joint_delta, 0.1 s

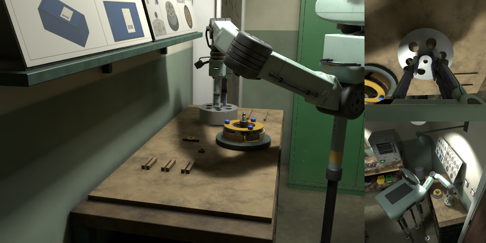R joints -15 111 72 117 63 96 -70, 484 -296 943, 0 0 -100, -59 -81 0, 28. Torso joints 582. Camera 996 931 1244, -29 -92 -27, -95 30 -1

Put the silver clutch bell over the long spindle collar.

R469513449501464529509491
